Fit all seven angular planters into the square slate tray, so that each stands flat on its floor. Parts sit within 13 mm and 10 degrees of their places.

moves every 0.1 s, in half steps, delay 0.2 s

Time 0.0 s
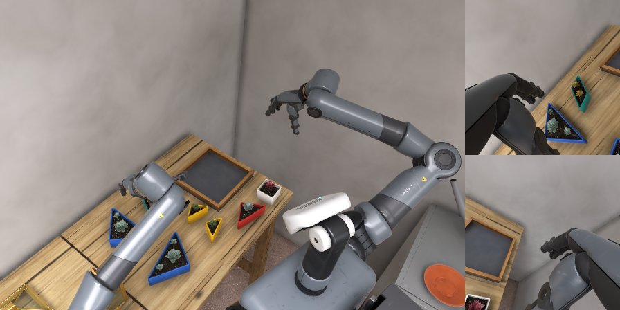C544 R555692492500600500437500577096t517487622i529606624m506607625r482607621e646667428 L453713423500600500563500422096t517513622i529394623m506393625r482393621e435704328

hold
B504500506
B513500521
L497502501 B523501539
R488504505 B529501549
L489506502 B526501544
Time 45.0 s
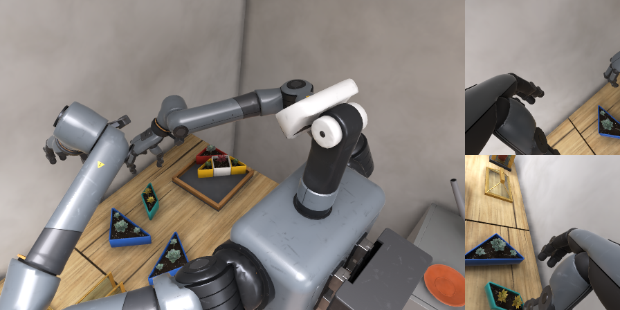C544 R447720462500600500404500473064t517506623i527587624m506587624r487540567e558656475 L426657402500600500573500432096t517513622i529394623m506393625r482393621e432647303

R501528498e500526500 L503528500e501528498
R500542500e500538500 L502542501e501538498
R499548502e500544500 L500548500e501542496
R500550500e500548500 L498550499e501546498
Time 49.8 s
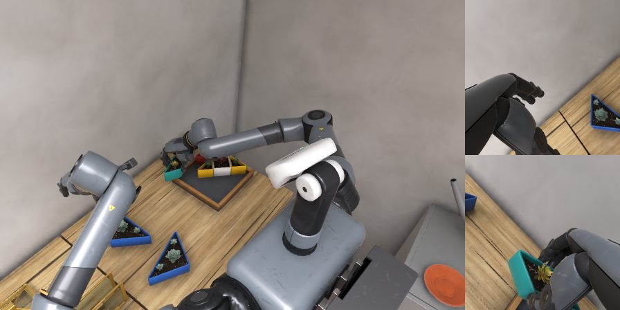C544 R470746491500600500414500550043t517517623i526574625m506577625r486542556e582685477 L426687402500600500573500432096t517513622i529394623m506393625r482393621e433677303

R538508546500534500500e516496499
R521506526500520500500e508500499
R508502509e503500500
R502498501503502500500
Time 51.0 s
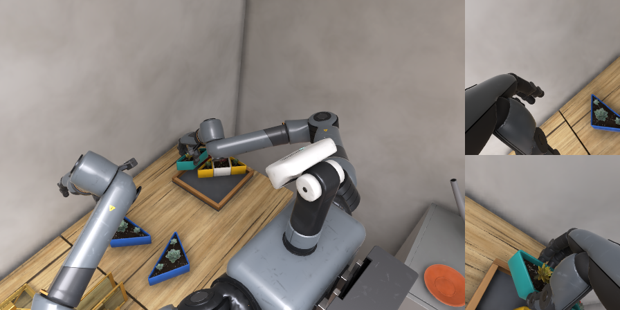C544 R477751501503600501428501570043t517517623i526574625m506577625r486542556e584686477 L426687402500600500573500432096t517513622i529394623m506393625r482393621e433677303

R506526495
R504524495
R501524498
R499520502
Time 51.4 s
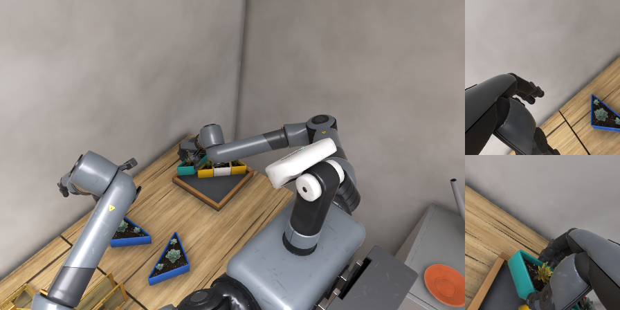C544 R478757501503600501428501569043t517517623i526574625m506577625r486542556e584689476 L426687402500600500573500432096t517513622i529394623m506393625r482393621e433677303

R498518503
R498514503
R497514500
R500510500
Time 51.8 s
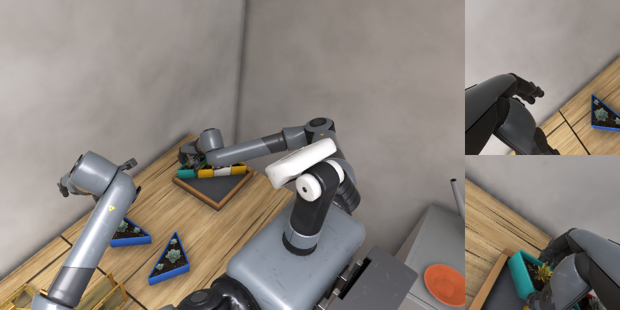C544 R478761501503600501428501569043t517517623i526574625m506577625r487542556e583691476 L426687402500600500573500432096t517513622i529394623m506393625r482393621e433677303

R500508500
hold
hold
Rt502525495i499489498m500488497
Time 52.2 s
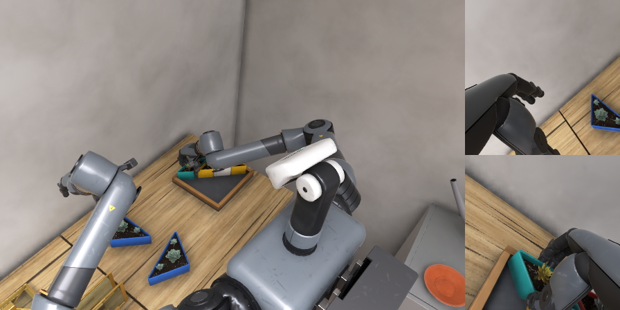C544 R478763501503600501428501569043t517516623i526574625m506577625r486542556e583692475 L426687402500600500573500432096t517513622i529394623m506393625r482393621e433677303

R500498500t500509499i500496499m500496499
Rt500499500i500501500m500501500
R498498499
R493498492i500501500
R485498486t500499500i500501500m500501500
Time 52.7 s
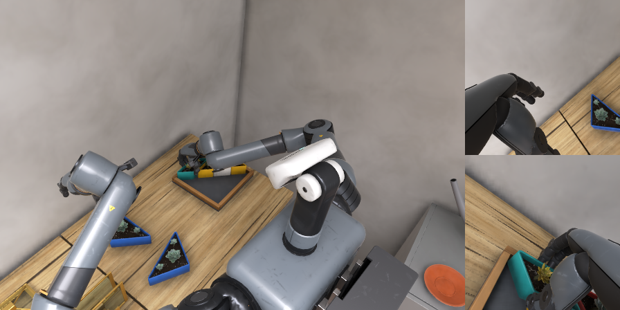C544 R477763501503600501428501570047t516514624i526575625m506578625r486542556e583692475 L426687402500600500573500432096t517513622i529394623m506393625r482393621e433677303

R475498486t500496500i500505500m500505500r500500501
R470498493t501493500i501509500m500508500r500499505
R484500505m500505500r500498506e482500501
R502502514t501498500r500498507e499494502
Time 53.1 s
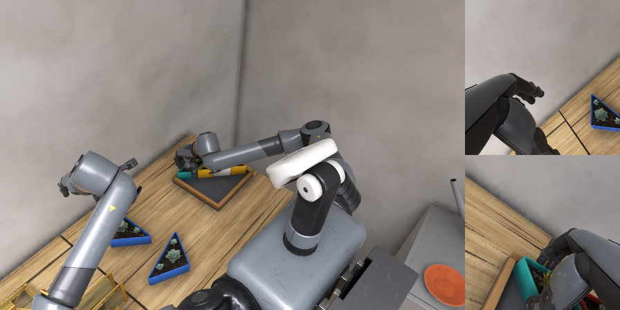C544 R473762499503600501428501569055t516510624i527580625m506583625r487542558e579694475 L426687402500600500573500432096t517513622i529394623m506393625r482393621e433677303

R512500517t500501500i500501500r500499505e506492502
R513498513r500500504
R507500508t499503500
Rt498504500
